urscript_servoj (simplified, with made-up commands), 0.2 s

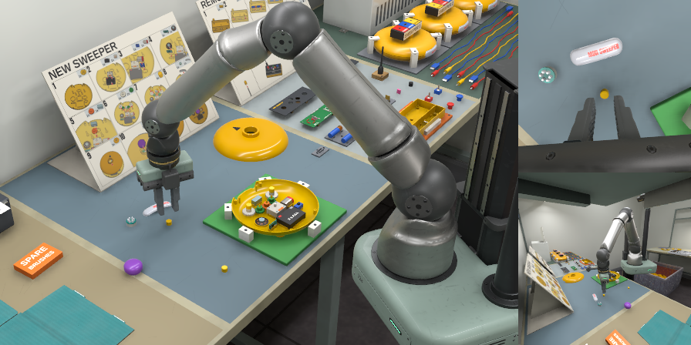R joints 41 38 -2 99 2 42 42, 433 -362 48, 0 0 -100, -100 -7 0, 22. Torso joints 486. Base. Camera 764 989 1112, -30 -76 -58, -93 37 0
servoj([0.7225, 0.6670, -0.0314, 1.7361, 0.0335, 0.7406, 0.7312])
rq_move(204)
set_torso([0.486])
set_base([0.000, 0.000, 0.0000])

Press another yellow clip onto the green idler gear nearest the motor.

servoj([0.7233, 0.7010, -0.0293, 1.7402, 0.0345, 0.7020, 0.7314])
set_base([0.000, 0.000, 0.0002])
